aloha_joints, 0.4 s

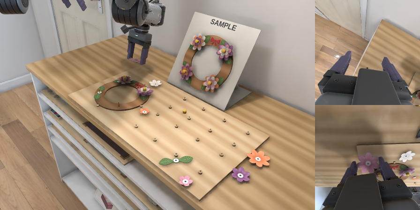R joints 16 -8 -10 60 -53 -86 74, 409 -40 72, -22 9 -97, -16 -99 -6, 66. L joints 5 2 30 99 -53 -75 24, 508 380 222, 45 0 -89, 0 -100 0, 94. Torso joints 787. Base. Camera -539 -684 612, 72 40 -57, 49 -87 0
[0.094, 0.029, 0.517, 1.727, -0.921, -1.310, 0.427, 1.00, 0.278, -0.138, -0.179, 1.039, -0.931, -1.503, 1.300, 0.70, 0.787, 0.000, 0.000, 0.000]

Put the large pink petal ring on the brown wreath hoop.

[0.094, 0.029, 0.516, 1.729, -0.921, -1.311, 0.428, 1.00, -0.017, -0.028, -0.372, 1.460, -0.981, -1.490, 1.411, 0.67, 0.786, 0.000, 0.000, 0.000]
